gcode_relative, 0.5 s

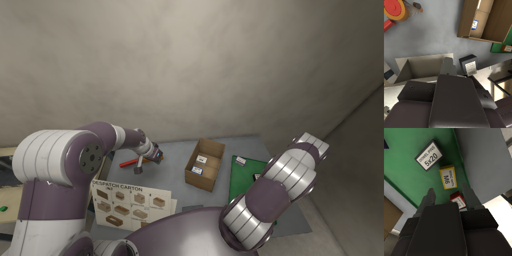R 222 -550 109, 0 0 -100, -69 -72 0, 67. L 408 42 347, 11 -22 -97, -61 -79 10, 0. Base. Camera 19 -25 961, 66 -18 -73, -26 -97 0

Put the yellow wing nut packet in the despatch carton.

T1 G91 G1 X-4.6 Y2.1 Z-19.9 A0.1 B0.1 C0.5 S67.3
T2 G91 G1 X-0.2 Y0.0 Z0.1 A0.0 B0.0 C0.0 S0.4
